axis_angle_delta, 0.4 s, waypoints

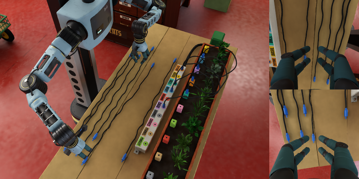R 338 -611 114, 7 16 -98, 99 -12 5, 23, tips 18 -20 131, 19 19 131, -19 19 131, -19 -20 131. L 339 15 116, 8 -9 -99, -100 -6 -8, 19, tips 18 18 131, 19 -18 131, -19 -18 131, -19 17 131. Base. Camera 753 -911 1202, -26 53 -81, 90 43 0

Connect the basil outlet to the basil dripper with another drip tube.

right position: -3.3 -6.7 -3.0; rotation: -0.79 0.29 0.53 11.0; thumb: 0.0 0.0 0.0; index: 0.0 0.0 0.0; middle: 0.0 0.0 0.0; ring: 0.0 0.0 0.0
left position: -3.1 -1.7 -3.0; rotation: 0.63 0.59 -0.51 7.1; gripper: 1.9; index: 0.0 0.0 0.0; middle: 0.0 -0.1 0.0; ring: 0.0 0.0 0.0
base: 0.0 0.0 0.0
